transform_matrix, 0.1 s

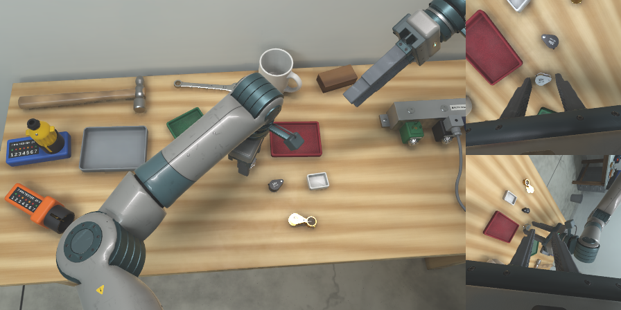R 698 2 226, -40 70 -59, -30 51 81, 36. L 666 192 30, 0 0 -100, -88 48 0, 52. Camera 332 257 840, 39 -3 -92, -7 -100 1
right matrix: -0.865 -0.299 -0.403 0.698 -0.502 0.509 0.699 0.002 -0.004 0.807 -0.590 0.226; gripper: 0.036
left matrix: -0.483 -0.876 0.003 0.666 -0.876 0.483 0.001 0.192 -0.003 -0.003 -1.000 0.030; gripper: 0.052

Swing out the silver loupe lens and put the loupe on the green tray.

right matrix: -0.865 -0.299 -0.403 0.698 -0.502 0.508 0.700 0.002 -0.004 0.807 -0.590 0.227
left matrix: -0.482 -0.876 0.005 0.666 -0.876 0.482 0.001 0.192 -0.003 -0.004 -1.000 0.016
